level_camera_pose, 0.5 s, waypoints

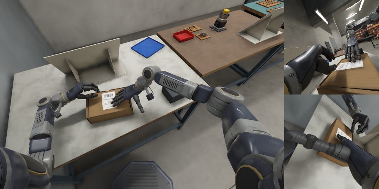R -58 617 369, 4 100 1, -98 4 -17, 96, tips 122 2 32, 27 147 93, 3 157 97, -18 147 96, -40 123 85. L -256 559 402, 79 55 27, -41 80 -43, 16, tips 15 -31 124, 23 -62 125, 6 -62 125, -10 -40 66, -22 -39 60. Base. Head 0 55. Camera 1461, 0 82 57, 100 0 0
R486654342504600501402504483096t500500500i500500500m500500500r500500500l500500500 L436640351579555527459580457016t500500500i500500500m500500500r500500500l500500500 B500500500 E500500

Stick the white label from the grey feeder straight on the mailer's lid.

R486655342507600501402507483096t500498500i499497503m503487514r500499501 L432639342562577519432564463000t500490500i500510500m500509501r500500499
